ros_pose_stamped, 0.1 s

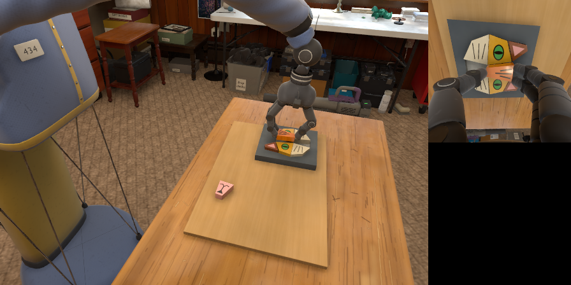R 821 211 846, -7 -1 -100, -100 0 7, 52, tips 0 -38 176, 15 37 178, -15 37 178. Base. Camera 832 -646 1393, -24 78 -58, 96 29 0
pose: {position: {x: 0.8210, y: 0.2112, z: 0.8464}, orientation: {x: 0.706, y: -0.708, z: -0.022, w: 0.026}}
gripper: {position: 0.0520}
thumb: {thumb_x: 0.0000, thumb_y: -0.0375, thumb_z: 0.1763}
index: {index_x: 0.0152, index_y: 0.0368, index_z: 0.1780}
middle: {middle_x: -0.0152, middle_y: 0.0371, middle_z: 0.1779}
base: {forward: 0.0000, left: 0.0000, turn_left: 0.000}

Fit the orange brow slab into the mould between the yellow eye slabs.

pose: {position: {x: 0.8205, y: 0.2125, z: 0.8458}, orientation: {x: 0.709, y: -0.705, z: -0.022, w: 0.024}}
gripper: {position: 0.0373}
thumb: {thumb_x: 0.0000, thumb_y: -0.0282, thumb_z: 0.1742}
index: {index_x: 0.0152, index_y: 0.0285, index_z: 0.1760}
middle: {middle_x: -0.0152, middle_y: 0.0297, middle_z: 0.1763}
base: {forward: -0.0001, left: 0.0000, turn_left: 0.001}
